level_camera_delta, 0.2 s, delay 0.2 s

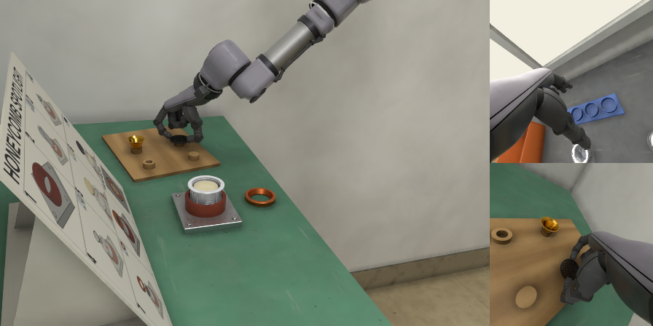R -124 419 969, 0 100 0, -89 0 45, 23, tips 15 20 108, 23 73 110, 5 44 66, -12 41 58, -27 38 53. L 162 182 -132, 0 100 0, 84 0 55, 96, tips 15 12 123, 26 -105 124, 5 -106 125, -16 -106 122, -40 -102 103. Base. Camera 437, 3 43 90, 100 -6 0

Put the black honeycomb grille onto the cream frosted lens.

R500492499500500500485t500505499i500495498m500501498r500501499l500501498 B500500500
